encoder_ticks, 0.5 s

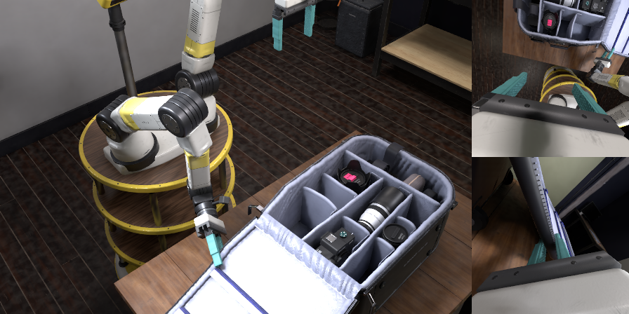R joints -12 56 0 137 36 -87 120, 613 -168 119, 88 -38 -29, 3 -57 82, 22. L joints 4 0 -1 70 -10 109 -9, 432 276 617, 0 0 -100, 0 -100 0, 110. Camera 1351 -655 1333, -59 45 -67, 63 77 -4
1915,2684,2043,3605,2455,1059,3415,22,2098,2044,2034,2849,1939,3285,1948,110

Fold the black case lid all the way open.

1913,2685,2044,3603,2451,1057,3416,50,2097,2044,2034,2849,1939,3285,1948,110
